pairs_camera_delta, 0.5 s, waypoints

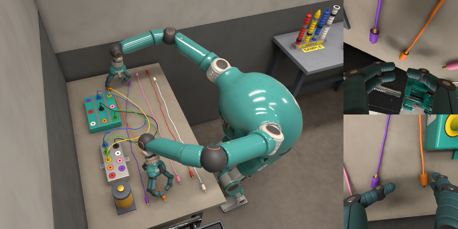R -304 -178 1645, -7 66 75, -94 21 -26, 76, tips 0 -19 129, 12 74 147, -12 74 146. L -32 330 1190, 29 94 19, 70 -35 62, 21, tips 0 20 129, 12 -18 131, -12 -17 130. Base. Camera 1162, 0 -65 -76

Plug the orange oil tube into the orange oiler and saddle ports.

R: position x=+31 y=-1 z=+15 rotation rx=+0.0 ry=-0.2 rz=+0.2 grip=+1 thumb thumb_x=+0 thumb_y=+0 thumb_z=+0 index index_x=+0 index_y=+0 index_z=+0 middle middle_x=+0 middle_y=+0 middle_z=+0 | L: position x=+0 y=+0 z=+0 grip=+1 thumb thumb_x=+0 thumb_y=+0 thumb_z=+0 index index_x=+0 index_y=+0 index_z=+0 middle middle_x=+0 middle_y=+0 middle_z=+0 | base forward=+0 left=+0 turn_left=+0.0
